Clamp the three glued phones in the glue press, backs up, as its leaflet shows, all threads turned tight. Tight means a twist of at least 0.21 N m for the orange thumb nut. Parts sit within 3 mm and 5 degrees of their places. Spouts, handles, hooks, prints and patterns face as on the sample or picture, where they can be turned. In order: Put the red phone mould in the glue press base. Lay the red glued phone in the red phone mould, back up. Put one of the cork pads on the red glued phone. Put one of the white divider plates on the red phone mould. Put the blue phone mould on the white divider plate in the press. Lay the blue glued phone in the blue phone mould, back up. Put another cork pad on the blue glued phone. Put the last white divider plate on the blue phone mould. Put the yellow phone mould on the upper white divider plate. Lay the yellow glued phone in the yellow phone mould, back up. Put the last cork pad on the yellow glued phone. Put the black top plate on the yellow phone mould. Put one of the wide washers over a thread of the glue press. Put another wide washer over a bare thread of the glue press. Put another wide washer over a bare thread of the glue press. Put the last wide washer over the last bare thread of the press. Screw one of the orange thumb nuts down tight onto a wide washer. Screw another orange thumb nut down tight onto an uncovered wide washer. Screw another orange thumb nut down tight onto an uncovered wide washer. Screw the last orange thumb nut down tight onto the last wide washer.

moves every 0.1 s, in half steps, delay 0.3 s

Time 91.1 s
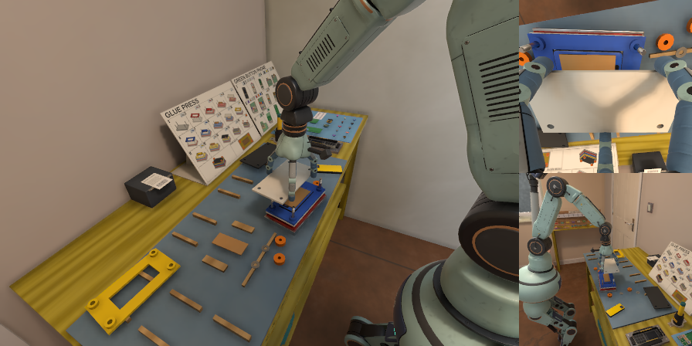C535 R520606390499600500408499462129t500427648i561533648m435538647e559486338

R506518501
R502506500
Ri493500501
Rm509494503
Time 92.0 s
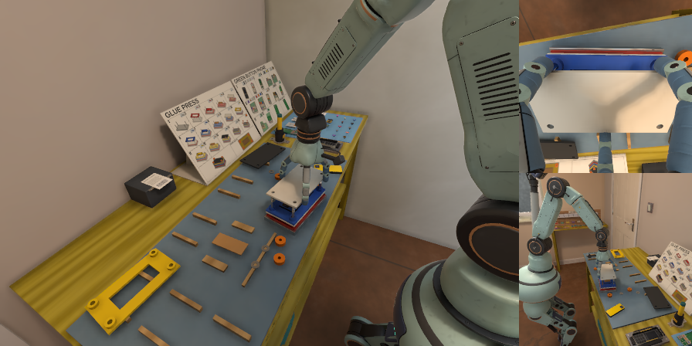C535 R528612391500600500407500462129t500427648i561533648m434537647e560486340

R500508500i494499501
R500510500i494500501m509495502
R500510500
R500510500
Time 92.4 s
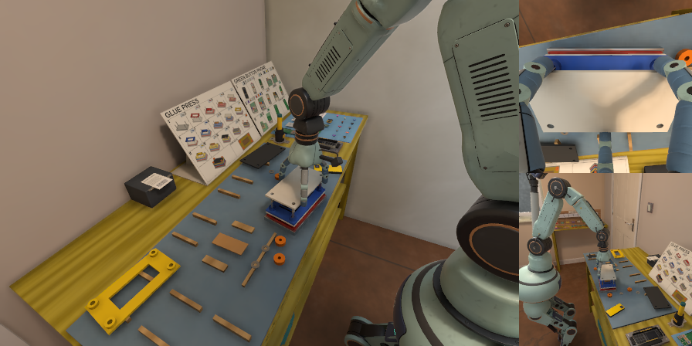C535 R527613391501600500407501464129t500427648i561533648m434537647e559487342

R500510500
R500510500
R500510500
R500510500
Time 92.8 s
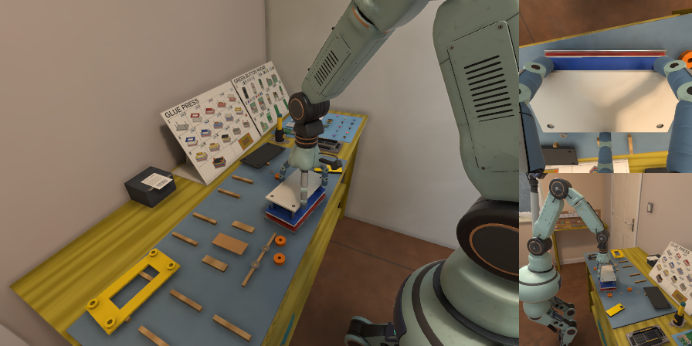C535 R527616391501600500407501464129t500427648i561533648m434537647e557488343

R500510500
R500510500
R500510498
R500510498
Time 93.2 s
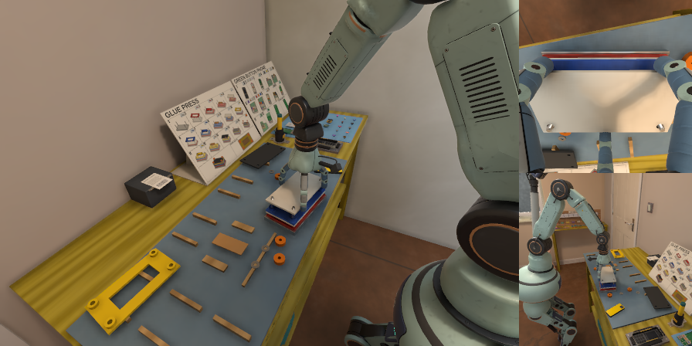C535 R527618391501600499407501464129t500427648i561533648m434537647e557489344

R500510500m509494502
R500510502
R500510500
R500510500
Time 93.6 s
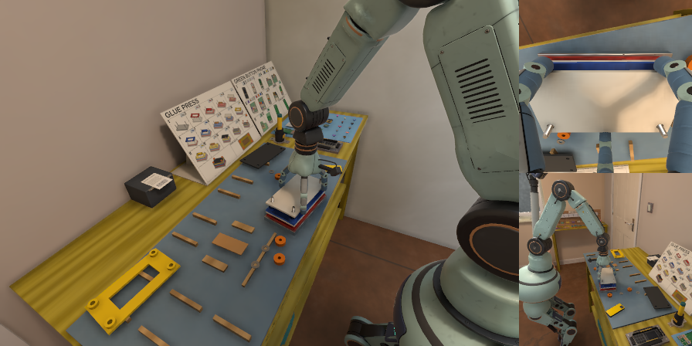C535 R527620391501600499407501464129t500427648i561533648m434537647e556490345

R500510500
R500508500
R500504500
R500502500
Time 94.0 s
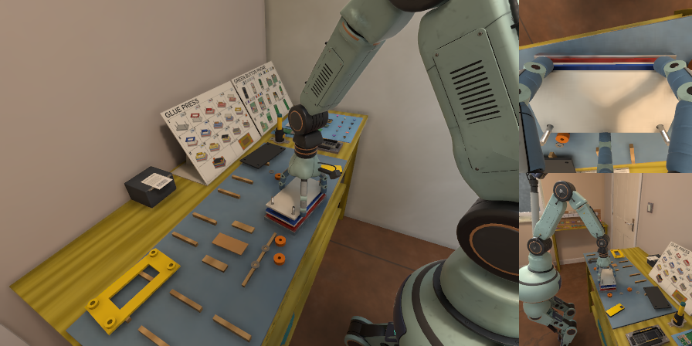C535 R527623391501600499407501464129t500427648i561533648m434537647e554491347

hold
R500500500
Rt500503501i495500501m507496502
Rt500501500i498500500m502499501
Rt500499500i501501500m499501500
Rt500497500i503502500m497501500
Rt500495500i505503500m496502500
Rt500491499i509506499m494504499
Ri507506498m497503499
